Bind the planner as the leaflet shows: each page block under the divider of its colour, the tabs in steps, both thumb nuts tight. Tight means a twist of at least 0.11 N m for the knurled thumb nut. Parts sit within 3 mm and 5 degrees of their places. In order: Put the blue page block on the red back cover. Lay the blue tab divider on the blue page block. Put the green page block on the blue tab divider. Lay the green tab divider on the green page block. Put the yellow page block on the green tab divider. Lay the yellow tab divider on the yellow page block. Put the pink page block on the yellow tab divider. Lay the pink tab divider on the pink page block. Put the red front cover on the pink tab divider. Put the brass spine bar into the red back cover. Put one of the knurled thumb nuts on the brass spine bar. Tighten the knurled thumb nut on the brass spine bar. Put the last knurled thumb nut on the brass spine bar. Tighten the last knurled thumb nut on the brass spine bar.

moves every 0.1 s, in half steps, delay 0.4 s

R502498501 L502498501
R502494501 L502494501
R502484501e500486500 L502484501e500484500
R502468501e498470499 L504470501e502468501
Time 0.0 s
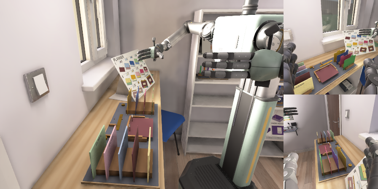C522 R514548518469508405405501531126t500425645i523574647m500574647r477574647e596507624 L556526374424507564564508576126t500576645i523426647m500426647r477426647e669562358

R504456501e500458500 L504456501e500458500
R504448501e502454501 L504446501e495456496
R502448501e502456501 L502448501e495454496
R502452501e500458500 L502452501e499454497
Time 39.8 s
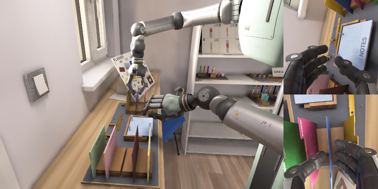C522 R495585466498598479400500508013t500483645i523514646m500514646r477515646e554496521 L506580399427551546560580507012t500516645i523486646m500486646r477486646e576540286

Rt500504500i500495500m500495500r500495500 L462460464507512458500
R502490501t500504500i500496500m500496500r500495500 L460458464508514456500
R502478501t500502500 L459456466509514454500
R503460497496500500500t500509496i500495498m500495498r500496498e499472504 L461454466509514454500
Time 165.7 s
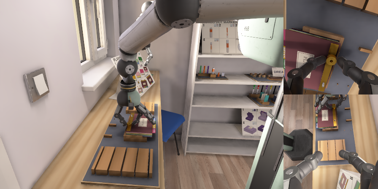C522 R500548474496582443400500508031t500475645i523600632m500524647r477602629e575476538 L487594404500600501405500469020t500521643i523403634m500483646r477402633e521492346

L503498497499568502500t500495498i500501501m500510497r500501501e498480512
L503498497499596502500t500488495i500504504m500519492r500504503
L503498497500608500500t500485494i500508506m500523489r500506505
L501498496500610500500t500487494i500508506m500520490r500506505
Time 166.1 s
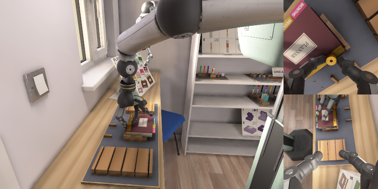C522 R500548474496582443400500508031t500475645i523600632m500524647r477602629e575476538 L487595404500600500420500439018t500520645i523397629m500484647r477398629e522494346

L501498496502610501500t500487495i500506505m500520491r500506505e498466516
L501496496502610501500t500489496i500505503m500516493r500505504
L501496496500590500500t500496499i500501500m500507498r500501500
L501498496500564500500t500501500i500498498m500501500r500497497
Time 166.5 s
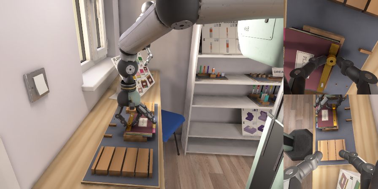C522 R500548474496582443400500508031t500475645i523600632m500524647r477602629e575477538 L487595404500600500400500506014t500518645i523403634m500487646r477402632e521488348

L503498497500520500500m500499500
L503498497500472500500t500501500
L503498499500430500500m500500499r500498499
L503498499500404500500t500502500m500498500
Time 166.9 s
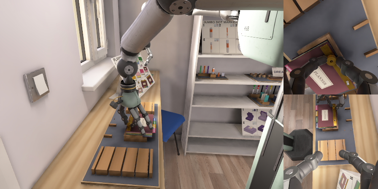C522 R500548474496582443400500508031t500475645i523600632m500524647r477602629e575476538 L487595404500600500430500572015t500519645i523408637m500486647r477407636e521481351

L503498499500394500500t500504500m500497500
L503498499500390500500m500497500
L502498501500392500500t500502500i500497498m500496500r500499499
L502500501500392500500t500499500i500493494m500501500r500495496e503526499
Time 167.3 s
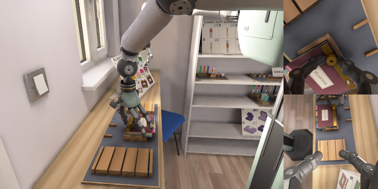C522 R500548474496582443400500508031t500475645i523600632m500524647r477602629e575476538 L487595404500600500413500549018t500520645i523405635m500484646r477402633e521485349

L501500498500410500500t500495500m500504500
L503498499500434500500
L503498497500480500500t500495500r500499499
L503498497500528500500t500498499m500503499
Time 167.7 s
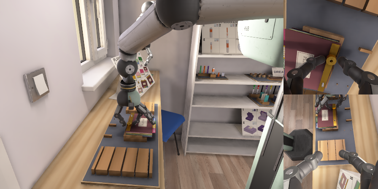C522 R500548474496582443400500508031t500475645i523600632m500524647r477602629e575476538 L487595404500600501405500469025t500523645i523403634m500481647r477402632e521492346

L503498497500568500500t500489496i500502502m500516493r500504503
L503498497499596502500t500482492i500504504m500528486r500506505
L503498497499608502500t500481492i500506505m500529485r500506505
L501498496500612500500i500506505r500506505e498466516
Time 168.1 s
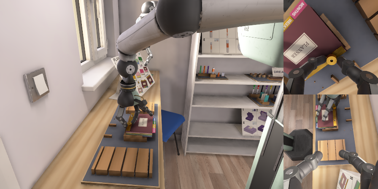C522 R500548474496582443400500508031t500475645i523600632m500524647r477602629e575476538 L487595404500600500420500439018t500520645i523398629m500484647r477397629e522493346

Re494502498 L501498496500612500500i500506505m500526487r500506505
L501496496500608500500t500485494i500505504m500522490
L501498496502590501500t500494498i500501500m500510497r500501500
L501500496502566501500t500501500i500497497m500501500r500497497
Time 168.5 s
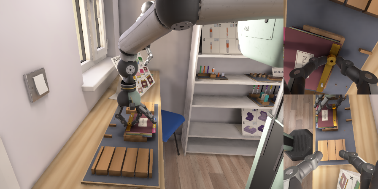C522 R500548474496582443400500508031t500475645i523600632m500524647r477602629e575477538 L487595404500600500400500507013t500518644i523402633m500487645r477403634e521487348

L501496496500520500500m500500499
L503498497500472500500t500501500m500500499
L503500499500432500500t500501500m500500499
L503498499500404500500t500502500m500499500
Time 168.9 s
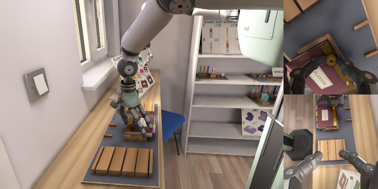C522 R500548474496582443400500508031t500475645i523600632m500524647r477602629e575477538 L487595404500600500430499572014t500518644i523407636m500486646r477408637e521481351

L503498499500394500500t500503500m500498500
L503498499500388500500
L503498499500390500500t500501500
L502498501500392500500t500499500i500494496r500494495
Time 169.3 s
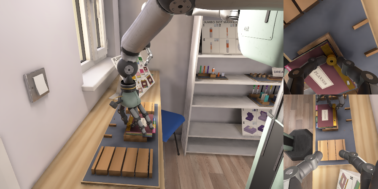C522 R500548474496582443400500508031t500475645i523600632m500524647r477602629e575477538 L487595404500600500413500549018t500520645i523403633m500484646r477404634e521485349

L503498499500410500500t500495500m500503500
L503498499500436500500
L501498498500480500500t500495500r500497498
L503498497500528500500t500498499m500503499
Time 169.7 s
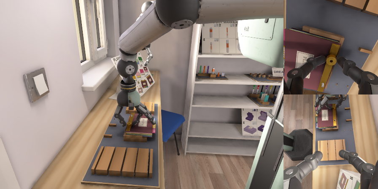C522 R500548474496582443400500508031t500475645i523600632m500524647r477602629e575477538 L487595404500600500405500468022t500522645i523403633m500483646r477404634e521492346

L503500497500568500500t500489496i500503503m500517493r500502502
L503500497500596500500t500481491i500506505m500529485r500506505e498472516
L503498497502608501500t500480491i500506505m500530484r500506505
L503498497502608501500t500480491i500506505m500529485r500506505
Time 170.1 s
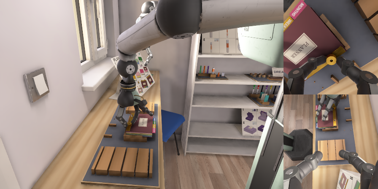C522 R500548474496582443400500508031t500475645i523600632m500524647r477602629e575477538 L487595404500600500420500440017t500519645i523397629m500484646r477397629e522494346

L501498496500610500500i500506505m500527486r500506505
L501498496500608500500t500484493m500523489
L501498496502590501500t500493497i500501500m500510496r500501500
L503498497502568501500t500501500i500497497m500501500r500497497
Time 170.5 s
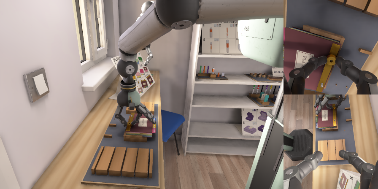C522 R500548474496582443400500508031t500475645i523600632m500524647r477602629e575477538 L487595404500600501400500507013t500518644i523402633m500487645r477402633e521487348

L501498496499540502500m500499500
Lt500501500
L503498497500502500500r500498499
Lt500502500m500499500
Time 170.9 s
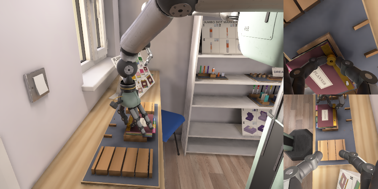C522 R500548474496582443400500508031t500475645i523600632m500524647r477602629e575477538 L487595404500600501430500572014t500518644i523407637m500486646r477407637e521482350

L501498496502498501500t500502500m500498500
L503498499502480501500
L503498499500458500500i500494496m500498500e497512501
L503498499500430500500i500493495m500497500r500498498
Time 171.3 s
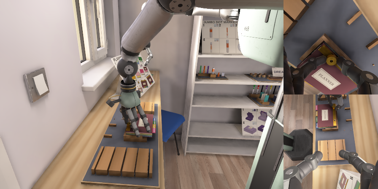C522 R500548474496582443400500508031t500475645i523600632m500524647r477602629e575477538 L487595404500600500439500580018t500520645i523408638m500485646r477402633e521482350

L503498499500404500500i500495496r500497497
L503500499500394500500i500495496m500497500r500496497
L503500499500390500500t500501500r500497497e501528496
L503498499500392500500r500498498
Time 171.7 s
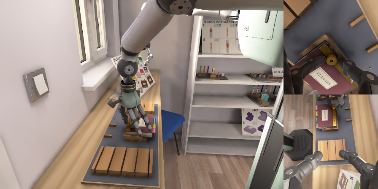C522 R500548474496582443400500508031t500475645i523600632m500524647r477602629e575477538 L487595404500600501423499564022t500522645i523406636m500482646r477402633e521484349

L501496498500394500500t500499500i500496496r500499499
L503498499501410498500t500496500m500503500
L503498499501432498500i500498498
L503498499500480500500t500496500
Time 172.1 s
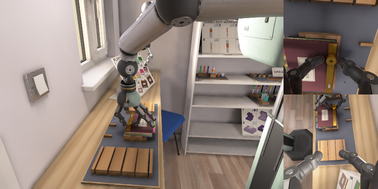C522 R500548474496582443400500508031t500475645i523600632m500524647r477602629e575477538 L487595404499600500401499488025t500522645i523400632m500479646r477399630e521490346

L503498497499530502500t500501500m500504500
L503498497500570500500t500501500m500503501
L503498497500596500500t500499500m500501500
L501498498502608501500t500488496i500499499m500515494r500503503e499468515
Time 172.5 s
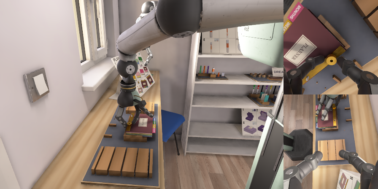C522 R500548474496582443400500508031t500475645i523600632m500524647r477602629e575477538 L487595404500600501424500435021t500520645i523400632m500481646r477397629e522494345

L503500497500610500500t500477490i500502501m500530484r500506505
L503498497500610500500t500473487i500505504m500535479
L503498497502608501500t500479490i500504503m500529484r500505504
L502498494502590501500t500491497i500499499m500512495r500499499
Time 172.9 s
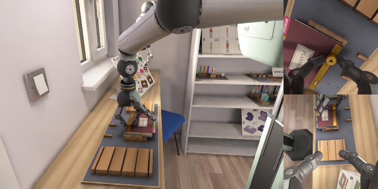C522 R500548474496582443400500508031t500475645i523600632m500524647r477602629e575477538 L487595404500600500401500486018t500520645i523400632m500484646r477397629e521489347

L502498494500566500500t500501500i500494496m500499500r500496497
L503498497499520502500t500502500
L503498497500472500500m500499500
L503498499500430500500t500501500m500499500
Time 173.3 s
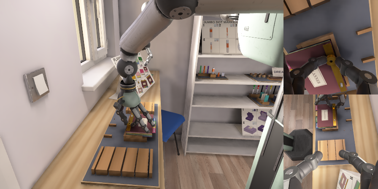C522 R500548474496582443400500508031t500475645i523600632m500524647r477602629e575477538 L487595404500600501422500563013t500517644i523408638m500486645r477403634e521483349

L503498499500404500500t500502500m500498500
L503498499500392500500t500502500m500498500e500530494
L501500498500390500500t500502500
L502498501500392500500m500498500r500499499
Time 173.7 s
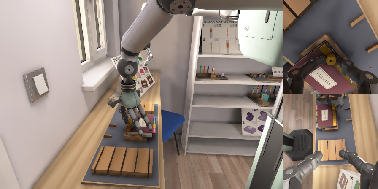C522 R500548474496582443400500508031t500475645i523600632m500524647r477602629e575477538 L487595404500600500423500564018t500520644i523402633m500484646r477399631e521484349

L503498499500394500500t500500501i500496496m500499501r500498498
L501498498500408500500t500496500m500503501
L501498496500436500500r500499499
L503498497500480500500t500495500i500498499m500504500
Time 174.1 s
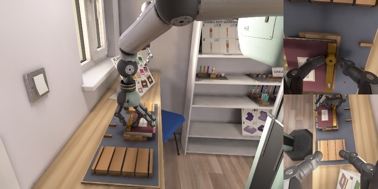C522 R500548474496582443400500508031t500475645i523600632m500524647r477602629e575476538 L487595404500600500401500489022t500521645i523401633m500482646r477399631e521491346

L503500499500528500500t500494498i500500501m500509497r500501501
L503498499500570500500t500486495i500504503m500521491r500505504e500478513
L503498497500596500500t500481491i500506505m500529485r500506505
L503498497499608502500t500483492i500506505m500525487r500506505
